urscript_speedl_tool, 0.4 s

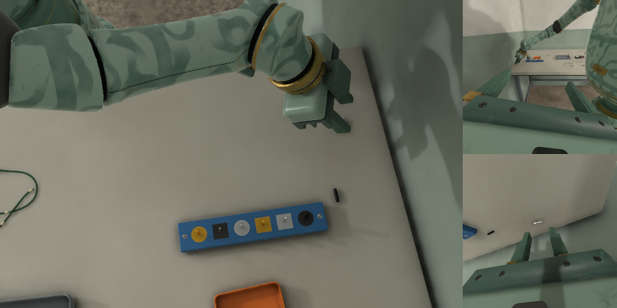R 145 616 270, 56 82 -9, 16 0 99, 36. L -200 424 829, 20 8 -98, -95 26 -17, 110. Camera 658, -2 95 32, 100 2 0

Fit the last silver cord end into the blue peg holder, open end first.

speedl(in_tool([0.008, -0.002, 0.049, -0.02, 0.00, -0.03]), a=5) # right
rq_move(172) # right
speedl(in_tool([0.000, 0.000, 0.000, 0.00, 0.00, 0.00]), a=5) # left
rq_move(0) # left
